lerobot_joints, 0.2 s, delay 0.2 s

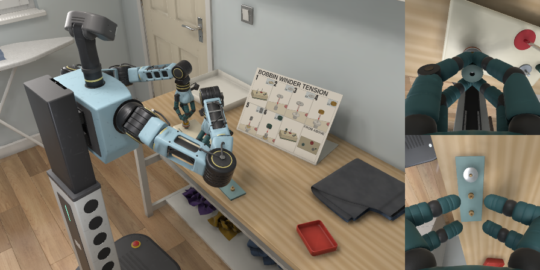R joints 36 67 -32 135 77 -105 68, 361 -254 151, 7 0 -100, 97 -21 7, 23, tips 19 -20 109, 19 20 109, -19 20 109, -19 -20 109. L joints 67 19 -68 95 69 -105 162, 455 36 122, -1 0 -100, 7 -100 0, 0, tips 19 6 131, 19 -6 131, -19 -6 131, -19 6 131. Torso joints 662. Base. Camera -474 -1162 1032, 54 63 -56, 74 -67 -5
{"right_j1.pos": 36.0, "right_j2.pos": 67.2, "right_j3.pos": -32.3, "right_j4.pos": 135.3, "right_j5.pos": 77.4, "right_j6.pos": -104.6, "right_j7.pos": 68.2, "right_grip.pos": 21, "right_thumb_x.pos": 18.6, "right_thumb_y.pos": -19.7, "right_thumb_z.pos": 109.2, "right_index_x.pos": 18.6, "right_index_y.pos": 19.9, "right_index_z.pos": 109.2, "right_middle_x.pos": -18.6, "right_middle_y.pos": 19.9, "right_middle_z.pos": 109.2, "right_ring_x.pos": -18.6, "right_ring_y.pos": -20.0, "right_ring_z.pos": 109.2, "left_j1.pos": 67.1, "left_j2.pos": 19.4, "left_j3.pos": -68.0, "left_j4.pos": 94.6, "left_j5.pos": 69.2, "left_j6.pos": -104.8, "left_j7.pos": 162.2, "left_grip.pos": 0, "left_thumb_x.pos": 18.8, "left_thumb_y.pos": 5.8, "left_thumb_z.pos": 130.7, "left_index_x.pos": 18.6, "left_index_y.pos": -6.1, "left_index_z.pos": 130.7, "left_middle_x.pos": -18.6, "left_middle_y.pos": -6.4, "left_middle_z.pos": 130.7, "left_ring_x.pos": -18.6, "left_ring_y.pos": 6.0, "left_ring_z.pos": 130.8, "t1.pos": 661.7, "forward.pos": 0.0, "left.pos": 0.0, "turn_left.pos": 0.0}

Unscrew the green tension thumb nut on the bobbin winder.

{"right_j1.pos": 36.1, "right_j2.pos": 67.2, "right_j3.pos": -32.3, "right_j4.pos": 135.2, "right_j5.pos": 77.4, "right_j6.pos": -104.7, "right_j7.pos": 68.2, "right_grip.pos": 21, "right_thumb_x.pos": 18.6, "right_thumb_y.pos": -19.9, "right_thumb_z.pos": 109.3, "right_index_x.pos": 18.6, "right_index_y.pos": 19.6, "right_index_z.pos": 109.5, "right_middle_x.pos": -18.6, "right_middle_y.pos": 19.6, "right_middle_z.pos": 109.5, "right_ring_x.pos": -18.6, "right_ring_y.pos": -19.8, "right_ring_z.pos": 109.5, "left_j1.pos": 69.8, "left_j2.pos": 20.4, "left_j3.pos": -71.1, "left_j4.pos": 94.7, "left_j5.pos": 71.7, "left_j6.pos": -102.5, "left_j7.pos": 119.0, "left_grip.pos": 6, "left_thumb_x.pos": 18.9, "left_thumb_y.pos": 10.9, "left_thumb_z.pos": 130.7, "left_index_x.pos": 18.6, "left_index_y.pos": -11.3, "left_index_z.pos": 130.7, "left_middle_x.pos": -18.6, "left_middle_y.pos": -11.5, "left_middle_z.pos": 130.7, "left_ring_x.pos": -18.6, "left_ring_y.pos": 11.6, "left_ring_z.pos": 130.8, "t1.pos": 661.7, "forward.pos": 0.1, "left.pos": 0.1, "turn_left.pos": 0.0}
